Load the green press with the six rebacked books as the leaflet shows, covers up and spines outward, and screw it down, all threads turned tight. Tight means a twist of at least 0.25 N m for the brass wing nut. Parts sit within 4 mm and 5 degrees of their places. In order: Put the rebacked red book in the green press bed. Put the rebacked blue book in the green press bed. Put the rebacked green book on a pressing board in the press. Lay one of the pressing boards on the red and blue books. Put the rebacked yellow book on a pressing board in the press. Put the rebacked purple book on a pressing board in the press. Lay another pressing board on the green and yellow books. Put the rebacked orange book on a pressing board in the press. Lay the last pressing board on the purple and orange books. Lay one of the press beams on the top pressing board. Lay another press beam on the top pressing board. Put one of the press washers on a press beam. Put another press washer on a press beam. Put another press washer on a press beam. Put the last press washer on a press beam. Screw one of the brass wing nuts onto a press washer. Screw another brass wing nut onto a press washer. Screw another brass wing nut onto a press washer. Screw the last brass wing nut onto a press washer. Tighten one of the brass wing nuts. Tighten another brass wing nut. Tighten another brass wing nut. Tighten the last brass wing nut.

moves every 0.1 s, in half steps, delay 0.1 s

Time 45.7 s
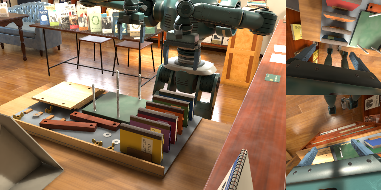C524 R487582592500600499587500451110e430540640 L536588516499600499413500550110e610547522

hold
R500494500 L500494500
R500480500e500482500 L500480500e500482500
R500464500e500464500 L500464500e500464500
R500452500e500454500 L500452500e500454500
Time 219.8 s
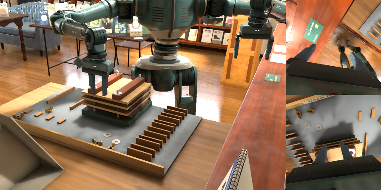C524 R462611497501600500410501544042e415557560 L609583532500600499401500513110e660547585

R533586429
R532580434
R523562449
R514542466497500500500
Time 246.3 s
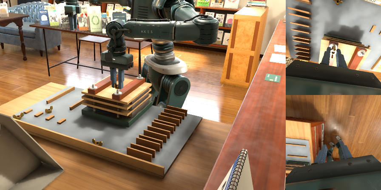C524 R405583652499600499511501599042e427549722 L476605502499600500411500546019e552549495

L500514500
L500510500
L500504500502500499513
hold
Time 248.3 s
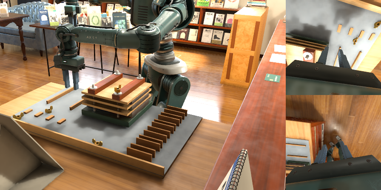C524 R405583652499600499511501599042e427549722 L427613516500600500410500544032e504558501

L397576527
L401572526498498501500
L422558520
L446540512
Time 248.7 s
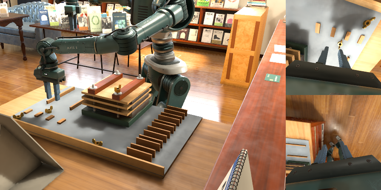C524 R405583652499600499511501599042e427549722 L407628523500600501410500543032e484565516

L474520503
L492508499
hold
hold
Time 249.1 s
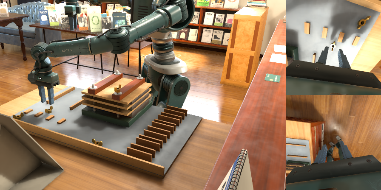C524 R405583652499600499511501599042e427549722 L402632524500600500410500543032e476566525

hold
hold
hold
L502502499
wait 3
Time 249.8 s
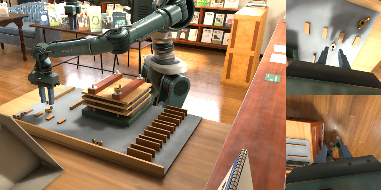C524 R405583652499600499511501599042e427549722 L402632523499600500410499543032e477566524

L502514499
L502530499
L503542500
L500542500
L500534500
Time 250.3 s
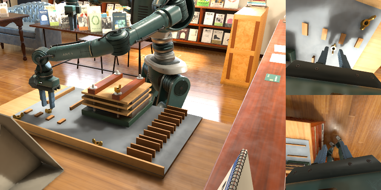C524 R405583652499600499511501599042e427549722 L402638523500600500410499543032e477569526

L500522500
L500512500
hold
hold
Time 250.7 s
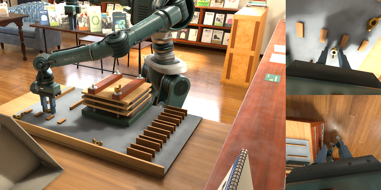C524 R405583652499600499511501599042e427549722 L402643523500600500410500543032e476571528

hold
L500500500500500500468
hold
hold
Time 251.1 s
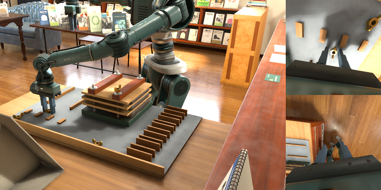C524 R405583652499600499511501599042e427549722 L402643523500600500410500543026e476571528

hold
hold
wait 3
L506474498e510484477
L516450498
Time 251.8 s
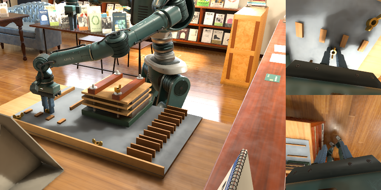C524 R405583652499600499511501599042e427549722 L402643523500600500410500543019e476571528

L542432492
L567426488
L586420484
L596416483
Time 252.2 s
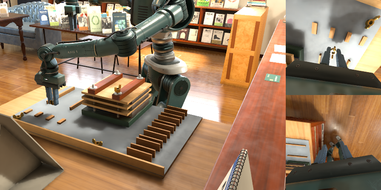C524 R405583652499600499511501599042e427549722 L410630522499600500410499543019e485566515

L602414484e591460431
L602412484
L603420483
L605426482
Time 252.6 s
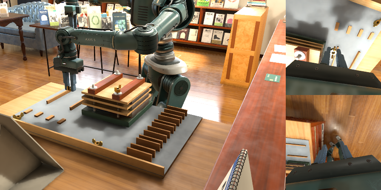C524 R405583652499600499511501599042e427549722 L430613518499600500410499543019e505559501

L592448484
L570472489
L541490494
hold
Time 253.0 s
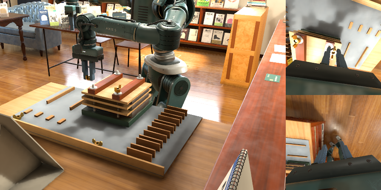C524 R405583652499600499511501599042e427549722 L449602515499600500410499543019e522554495

L503500498
hold
hold
hold
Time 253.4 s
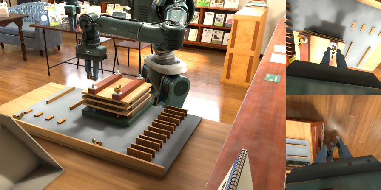C524 R405583652499600499511501599042e427549722 L451601515499600500410500543019e524554494

L500512500
L500526500
L500530500
L500524500
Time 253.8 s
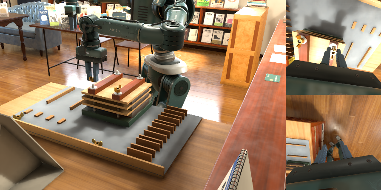C524 R405583652499600499511501599042e427549722 L451604515499600500410499543019e524554494

L500518500
L500516500
L500510500
L500504500500500500513
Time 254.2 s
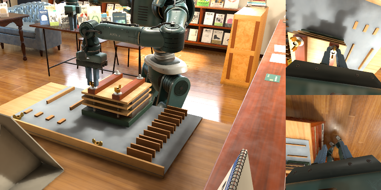C524 R405583652499600499511501599042e427549722 L451608515499600500410499543019e525556494

hold
hold
hold
hold
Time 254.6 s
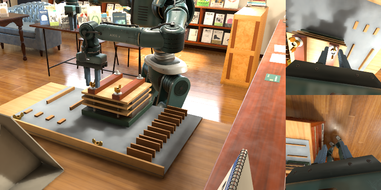C524 R405583652499600499511501599042e427549722 L451609515499600500410499543032e525556495

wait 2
L502480493500500500522
L504460482
L509450453500502500500
L514460423
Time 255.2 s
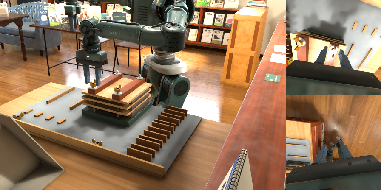C524 R405583652499600499511501599042e427549722 L452605513499600500410499543042e525555494

L517502408500502500500e528488496
L517548408500504500500e529500498
L517572408e523510500
L517576408499502498500e511514501
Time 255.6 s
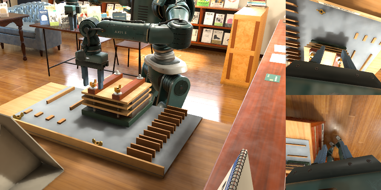C524 R405583652499600499511501599042e427549722 L455605496499600500411499545054e531553493

L517574408498504501500
L517576411498504501500
L516572414
L514566421498502501500
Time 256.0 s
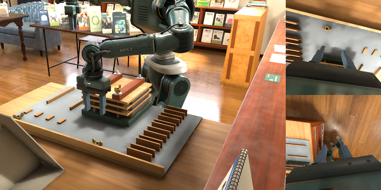C524 R405583652499600499511501599042e427549722 L458620477499600500412499547054e532556494

L510552439
L506534459498502501500
L502516480
hold
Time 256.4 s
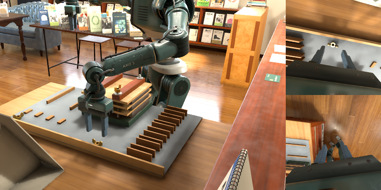C524 R405583652499600499511501599042e427549722 L461632463499600500412499548054e528560495

hold
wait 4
L498500501
hold
hold
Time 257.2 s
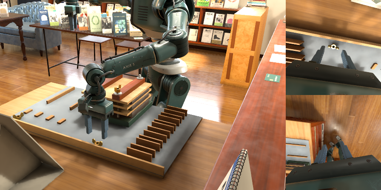C524 R405583652499600499511501599042e427549722 L461632462499600500412499548054e528560495

hold
L498514501500498500500
L498528501
L498542501502498499500
L498544501
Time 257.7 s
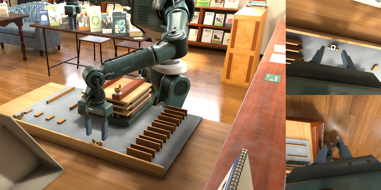C524 R405583652499600499511501599042e427549722 L461635463499600500412499547054e527562495

L500536500
L500522500
L500510500
L500504500
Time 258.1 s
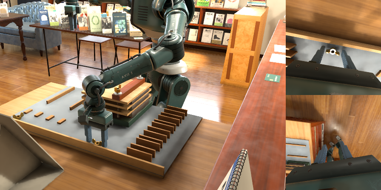C524 R405583652499600499511501599042e427549722 L461642463499600500412499547054e525565496

hold
L500500500498500501460
L500498500498500501460
L502500499500500500460
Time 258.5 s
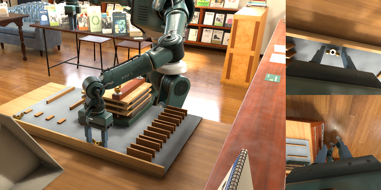C524 R405583652499600499511501599042e427549722 L461643463499600500412499547050e525565496

L500500500500500500460
L500500500500500500490
L500500500500500500490
L500500500500500500490
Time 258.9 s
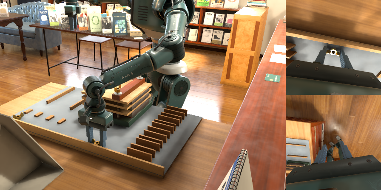C524 R405583652499600499511501599042e427549722 L461643463499600500412499547041e525565496

L500500500
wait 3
L501478504
L501452512
L504426535
L507414561e543456487
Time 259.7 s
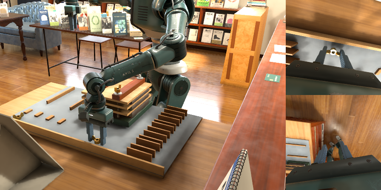C524 R405583652499600499511501599042e427549722 L461638464499600499412499547041e527563496

L509408577502500499500
L510408584
L511408585
L509406587
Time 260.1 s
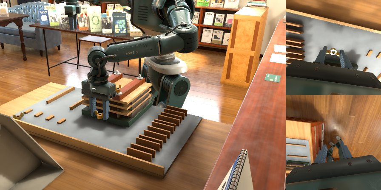C524 R405583652499600499511501599042e427549722 L463620478499600499412499547041e537555494

L510410588
L511418593
L511452605
L514486619
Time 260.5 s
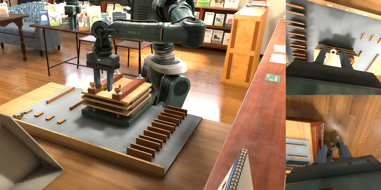C524 R405583652499600499511501599042e427549722 L465601497499600499412499547041e541550493

L514504626
L514506629
L514506629e459508499
L514508626e446510502
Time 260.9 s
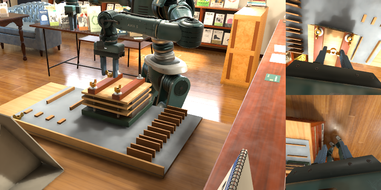C524 R405583652499600499511501599042e427549722 L468600522499600499412499547041e538551493

L514506621e429514507
L513506614
L510504591
L508502562
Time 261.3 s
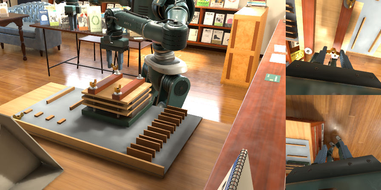C524 R405583652499600499511501599042e427549722 L471601547499600499412499547041e525554494

L505502532
hold
hold
hold
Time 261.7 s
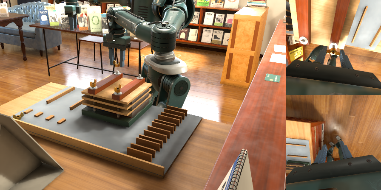C524 R405583652499600499511501599042e427549722 L472601556499600500412499547041e518556496

hold
L498514501
L498526501
L498528501
L500520500
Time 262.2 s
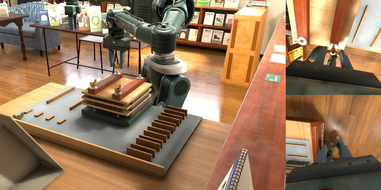C524 R405583652499600499511501599042e427549722 L472604556499600500412499547041e518557496

L500518500498500501500
L500516500
L500510500
L498504501500500500513
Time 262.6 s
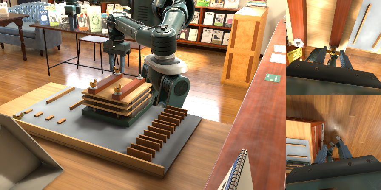C524 R405583652499600499511501599042e427549722 L472608556499600499412499547041e518559496

hold
L500502500
hold
hold
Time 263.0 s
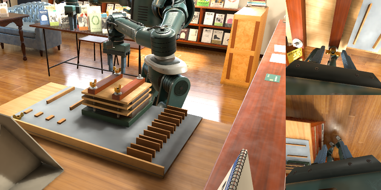C524 R405583652499600499511501599042e427549722 L471609556499600499412500547054e518560496

hold
L498478501
L498454497
L493434475
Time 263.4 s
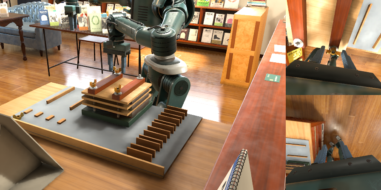C524 R405583652499600499511501599042e427549722 L472607556499600499412499547054e518559496

L485428448
L477434419
L471448401502500499500
L470456397
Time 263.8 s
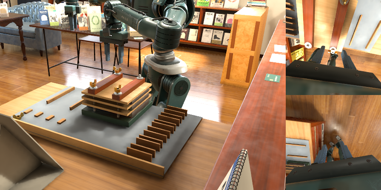C524 R405583652499600499511501599042e427549722 L469593546499600499412499547054e523552494

L472460403
L479470425
L485480448
L493490475
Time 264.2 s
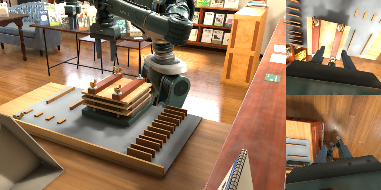C524 R405583652499600499511501599042e427549722 L463585526499600500412499547054e529549493

L497496492
hold
hold
hold
B500500504
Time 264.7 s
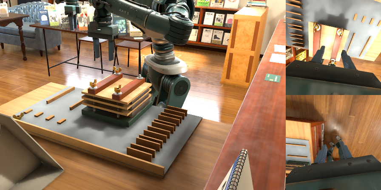C524 R405583652499600499511501599042e427549722 L462583523499600500412500547054e529548493

B500501512
B500501521
B500502529
B500502537
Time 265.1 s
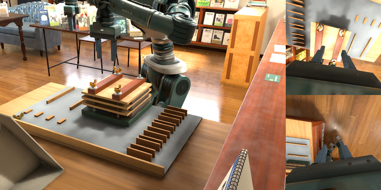C524 R405583648499600499508501600042e424549719 L466583521499600500410500544054e534548493

B500503545
B500503552
B500503559
B500503565
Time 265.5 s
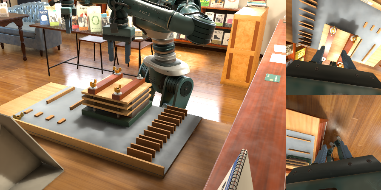C524 R403583632499600499495501600042e414549705 L480583514499600500405500532054e551548495

B500504571
B500504575
B500504579
B500505582
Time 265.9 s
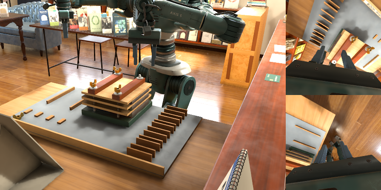C524 R406583607500600499475501597042e401549680 L505583506499600500401500513054e578548502

L500500500 B500505584
B499505585
B499505585
B500505585
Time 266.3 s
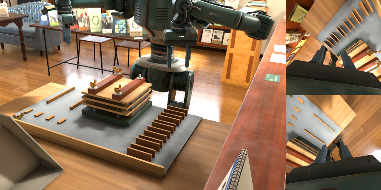C524 R415583577500600499452501588042e393549647 L536584503500600500401499488054e608548517

B500504583
B500504581
B500504578
B500504574
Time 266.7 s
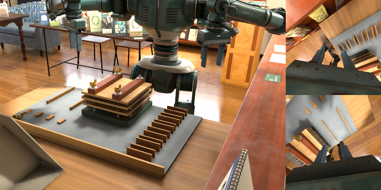C524 R432583551500600499432501574042e394549613 L567584508500600499407499465054e633548539

B500504569
B500504563
B500503557
B500503550
